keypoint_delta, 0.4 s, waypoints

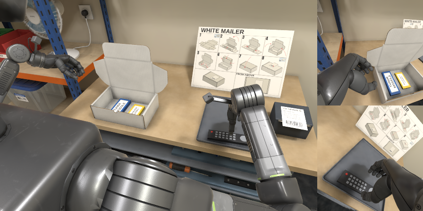R 225 542 551, 0 100 0, 29 0 96, 57, tips 15 11 124, 21 83 125, 4 83 125, -12 84 122, -27 85 109. L -375 426 785, 64 74 -18, -28 0 -96, 31, tips 15 -24 124, 21 -70 126, 4 -70 125, -13 -70 121, -28 -73 109. Base. Camera 1470, -4 62 78, 100 7 0

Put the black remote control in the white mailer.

R500550500500500496500500505t500500500i500500500m500501500r500500500 L499500501502501504499501495t500500500i500500499m500500500r500500500l500500500 B500500500
